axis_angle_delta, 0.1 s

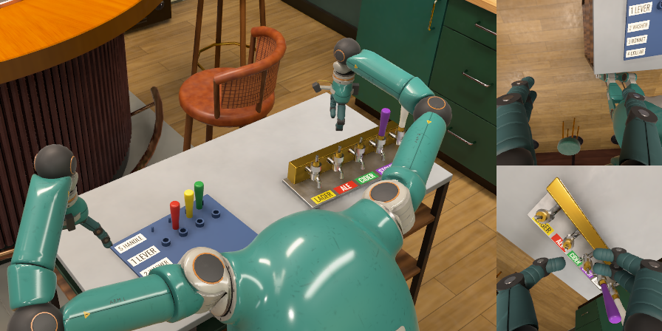R 539 -445 197, 0 -1 -100, 86 -52 1, 36, tips 0 -27 130, 12 26 131, -12 26 131. L 276 421 307, -1 -1 -100, 0 -100 1, 126, tips 0 75 145, 12 -74 147, -12 -74 147. Base. Camera -745 634 1335, 67 -41 -62, -50 -87 4

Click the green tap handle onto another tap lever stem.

right position: 0.5 5.4 -1.0; rotation: 0.13 0.02 0.99 6.0; gripper: 3.6; thumb: 0.0 -0.1 0.0; index: 0.0 0.0 0.0; middle: 0.0 0.0 0.0
left position: 0.0 0.0 0.0
base: 0.0 0.0 0.0
